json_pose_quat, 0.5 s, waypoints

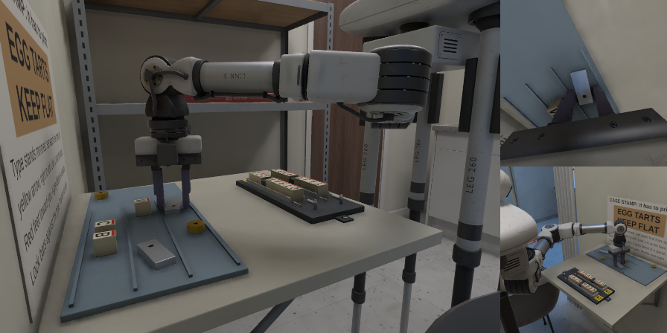R 796 -22 24, 1 0 -100, -94 34 -1, 35. Base. Camera 913 515 194, -45 -87 -20, -88 47 -2
{"arm": {"position": [0.796, -0.022, 0.024], "rotation": [0.002, -0.573, 0.820, -0.002], "gripper": 0.035}, "base": [0.000, 0.000, 0.000]}

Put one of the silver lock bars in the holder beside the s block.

{"arm": {"position": [0.796, -0.022, 0.038], "rotation": [0.001, -0.572, 0.820, -0.001], "gripper": 0.014}}
